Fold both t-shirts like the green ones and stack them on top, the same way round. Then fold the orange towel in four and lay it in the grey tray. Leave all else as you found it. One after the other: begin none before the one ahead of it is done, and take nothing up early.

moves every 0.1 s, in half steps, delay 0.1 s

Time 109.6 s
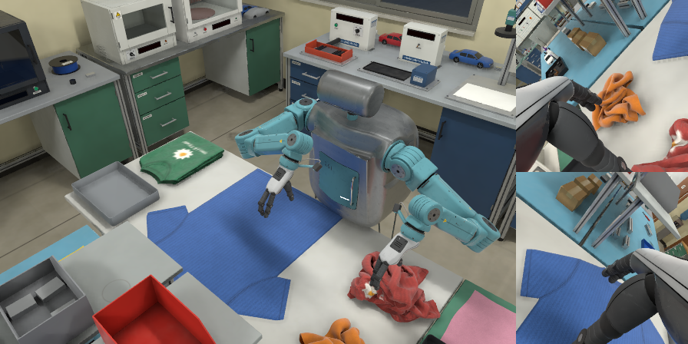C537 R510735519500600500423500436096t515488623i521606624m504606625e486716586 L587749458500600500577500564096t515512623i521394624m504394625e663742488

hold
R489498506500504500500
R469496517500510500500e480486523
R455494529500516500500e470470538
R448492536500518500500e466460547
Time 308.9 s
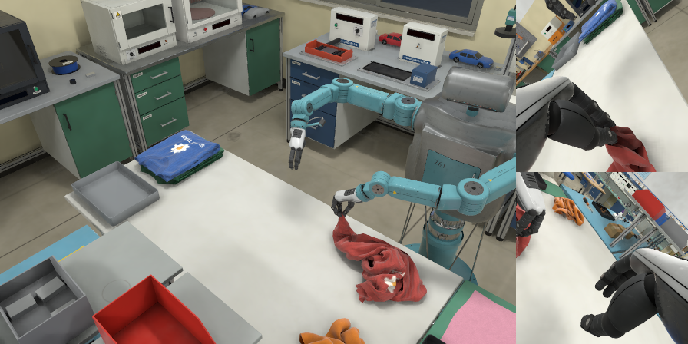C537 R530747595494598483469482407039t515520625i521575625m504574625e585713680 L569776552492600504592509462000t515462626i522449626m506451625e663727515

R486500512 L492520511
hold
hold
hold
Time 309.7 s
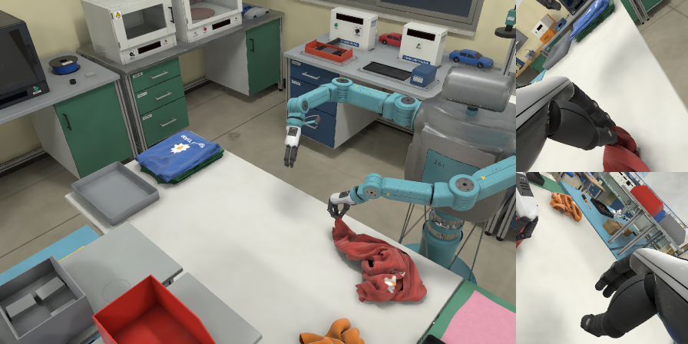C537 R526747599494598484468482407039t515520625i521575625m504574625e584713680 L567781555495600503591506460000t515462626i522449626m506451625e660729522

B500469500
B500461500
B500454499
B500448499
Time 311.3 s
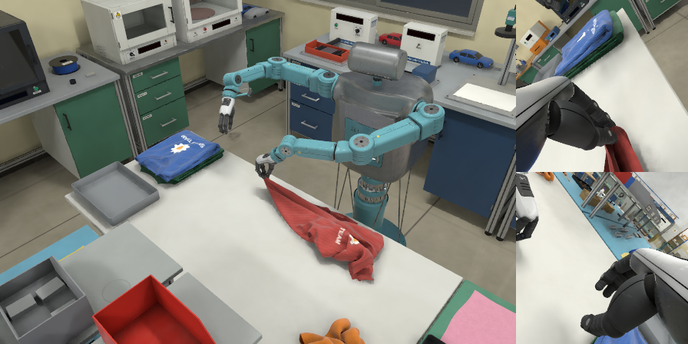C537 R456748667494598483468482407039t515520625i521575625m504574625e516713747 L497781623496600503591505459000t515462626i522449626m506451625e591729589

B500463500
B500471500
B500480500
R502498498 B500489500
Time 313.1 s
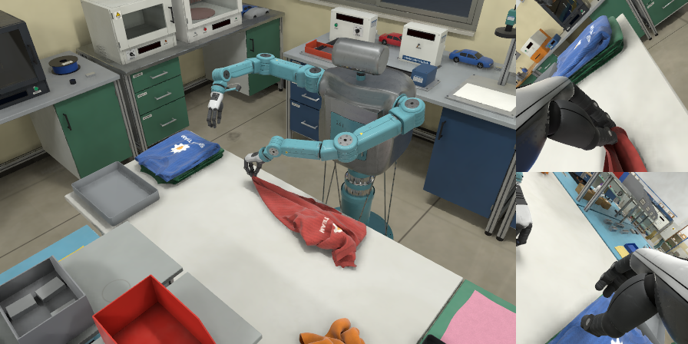C537 R444747679494598483467482407039t515520625i521575625m504574625e502713760 L485789634490599505589511457000t515462626i522449626m506451625e579735601

L502522498
hold
hold
hold
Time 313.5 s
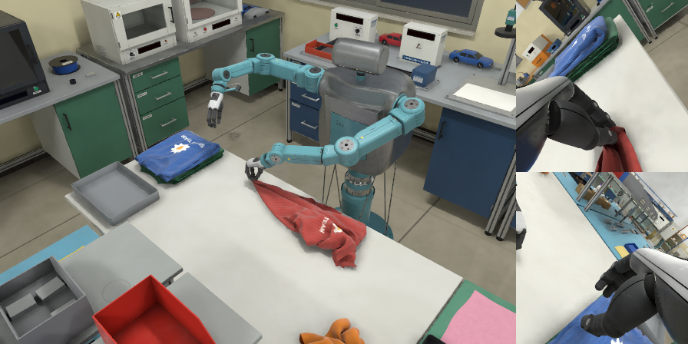C537 R444747679494598483467482407039t515520625i521575625m504574625e502713760 L486794634488599506588514455000t515462626i522449626m506451625e581739600

hold
L498498498t504466484i497521490m499509495
Lt502482492i499507496m499498498
Lt500506498i500485501m499482501
L500498500t500519499i499477499m500476501
L498496502t500523500i499477499m500479501
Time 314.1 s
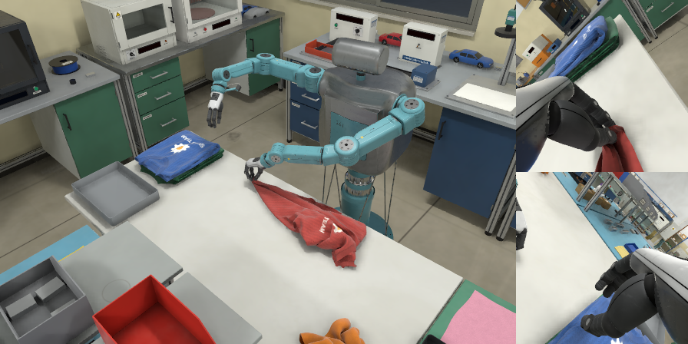C537 R444747679494598483467482407039t515520625i521575625m504574625e502713760 L486793634488599506588514455000t515461624i522447626m505446624e580739600

Lt500517501i499485499m500488500
L497498504t500506500i500495500
L497496504m500499500
L497488504t500499500i500501500
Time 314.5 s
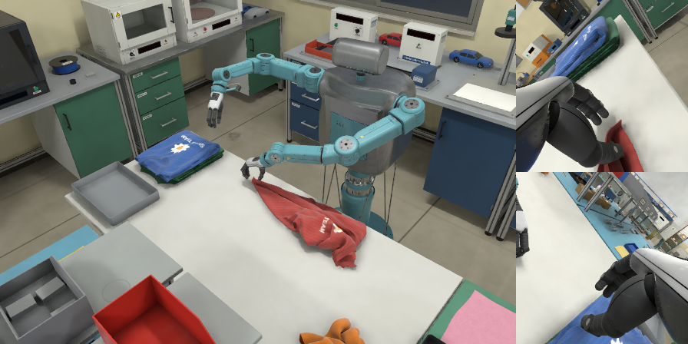C537 R444747679494598483467482407039t515520625i521575625m504574625e502713760 L485793634488599506588514455042t515482625i521424625m504425626e580738601

L498482502
L498474500
L500470500
L500478500
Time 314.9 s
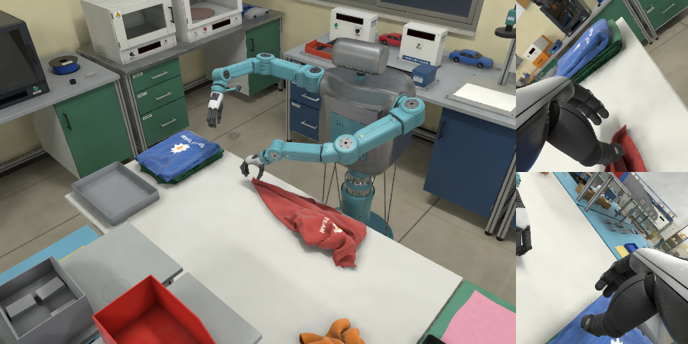C537 R444747679494598483467482407039t515520625i521575625m504574625e502713760 L485789634488599506588514455041t515481625i521425625m504425626e580736601

hold
hold
hold
R503500494 L507480495500496500500
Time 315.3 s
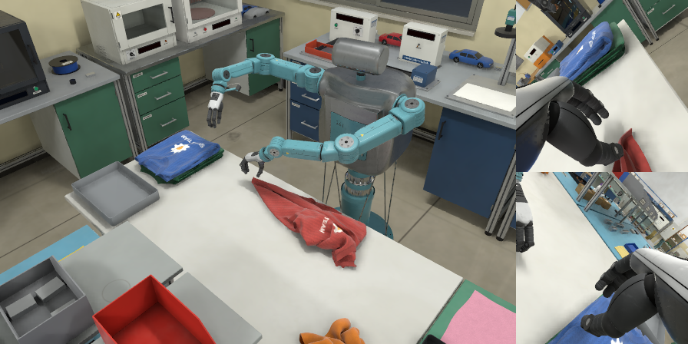C537 R444747679494598483467482407039t515520625i521575625m504574625e502713760 L485786634488599506588514455040t515481625i521425625m504425626e580735600

R506502489 L512458490500492498500e507474467
R508502485 L517446482500490498500e509464459
R508504485 L519442481500490498500
R508504485 L524442477499488496500
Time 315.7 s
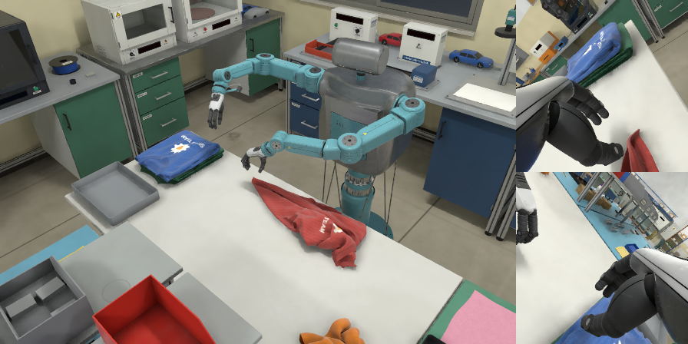C537 R446748677494598483468482407039t515520625i521575625m504574625e502713760 L487778632488599505591513460040t515481625i521425625m504425626e581731594

R509504483500498500500 L528446474499488496500
R511504483 L535454469498486498500
R510506485502498498500 L540460464500482498500
R512508488502498498500 L547464459500480498500
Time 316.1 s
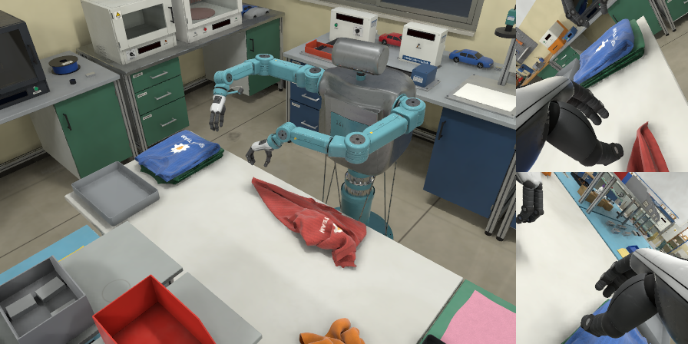C537 R448749673494598484468483407039t515520625i521575625m504574625e501713759 L494767626489599503595511470040t515481625i521425625m504425626e585724585

R512508488502496498500 L556468454500480498500e545474444
R512508488502496498500 L565470448500478498500
R514510490504496501500 L572470445500476498500
R513512492504496501500 L576472441500476498500
